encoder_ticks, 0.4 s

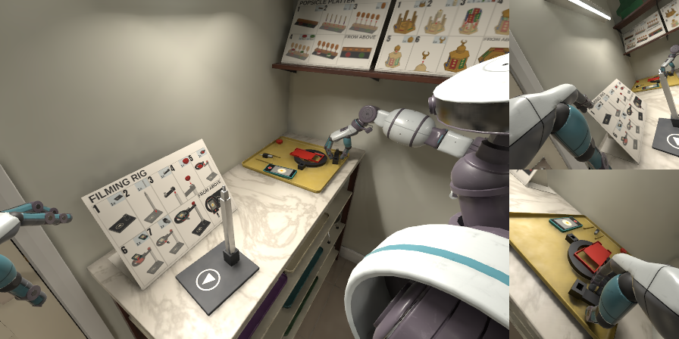R joints 67 69 -32 84 91 -64 -31, 744 -563 904, 0 0 -100, 84 54 0, 31, tips 21 32 153, 34 83 155, 9 83 154. L joints 35 58 39 104 103 -84 -22, 578 562 1161, 30 -39 -87, -76 45 -46, 119, tips 21 14 152, 30 -130 154, 6 -130 154. Torso joints 418. Base. Camera 101 439 1524, 68 -51 -53, -61 -79 -3
2815,2833,1679,3005,3081,1323,1700,31,21,32,153,34,83,155,9,83,154,2445,2712,2494,3227,3218,1088,1799,119,21,14,152,30,-130,154,6,-130,154,418,0,0,2048

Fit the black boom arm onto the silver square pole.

2816,2832,1677,3003,3078,1321,1699,18,21,39,154,34,74,155,9,80,155,2445,2713,2493,3228,3218,1089,1799,119,21,13,152,30,-130,154,6,-130,154,418,0,0,2048
